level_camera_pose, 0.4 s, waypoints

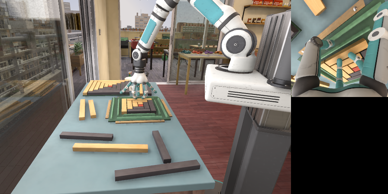R -30 386 1028, 0 100 -1, 12 -1 -99, 52, tips 0 -34 147, 111 -36 131, 21 27 144, -20 27 144, -109 -35 133. Base. Camera 424, 1 36 93, 100 -3 0
R493596507500600499512499401052t500500500i500500500m500500500r500500500l500500500 B500500500

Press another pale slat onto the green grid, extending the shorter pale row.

R493602507500600500512500401053i502499498m498502503r500501503l496499496
